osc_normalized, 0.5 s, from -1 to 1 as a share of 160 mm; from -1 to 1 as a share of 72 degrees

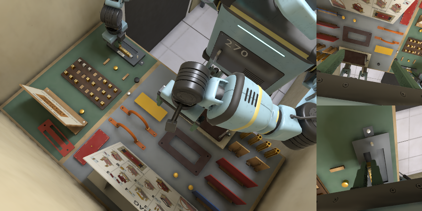R 225 -517 51, -9 1 -100, -100 2 9, 10. L 459 -60 399, 0 0 -100, 0 -100 0, 110. Base. Camera 729 6 1115, -33 -16 -93, -62 78 9

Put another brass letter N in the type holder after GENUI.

[0.012, 0.004, -0.042, 0.000, 0.000, 0.000, 1.00, 0.000, 0.000, 0.000, 0.000, 0.000, 0.000, -1.00, 0.000, 0.000, 0.000]
